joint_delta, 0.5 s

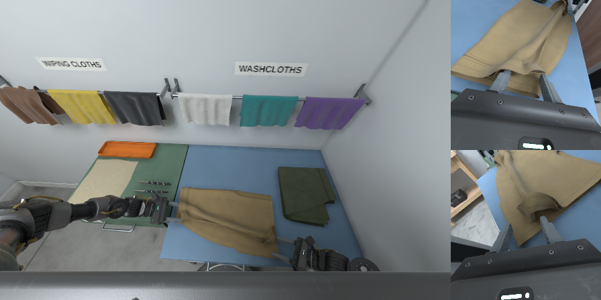R joints -26 36 -14 96 -41 9 -170, 248 -217 835, 36 78 -51, 86 -49 -15, 58. L joints 40 47 -100 76 -9 34 -152, 390 216 833, 5 -86 -51, -100 -6 -1, 58. Torso joints 930. Base. Head 0 50. Camera 127 0 1621, 64 0 -77, 0 -100 0

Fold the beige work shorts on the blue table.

R451554520517520548509500 L505551495515495532493500 B500500500
